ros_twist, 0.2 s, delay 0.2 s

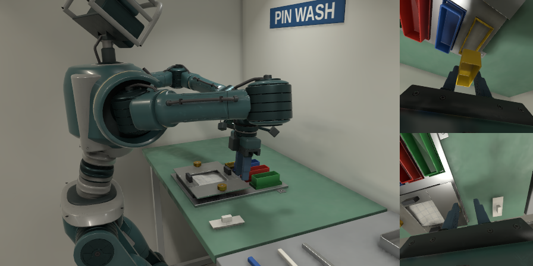R 361 -168 96, -9 2 -100, -5 -100 -1, 34. L 516 91 98, 38 8 -92, -22 98 0, 35. Base. Camera -78 -988 484, 34 90 -27, 93 -36 -4

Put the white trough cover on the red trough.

right_twist: {linear: {x: -0.153, y: -0.154, z: -0.035}, angular: {x: 0.00, y: 0.15, z: -0.04}}
right_gripper: {position: 0.034}
left_twist: {linear: {x: -0.031, y: -0.005, z: -0.010}, angular: {x: 0.02, y: -0.04, z: -0.22}}
left_gripper: {position: 0.000}
cmd_vel: {linear: {x: 0.000, y: 0.000}, angular: {z: 0.00}}
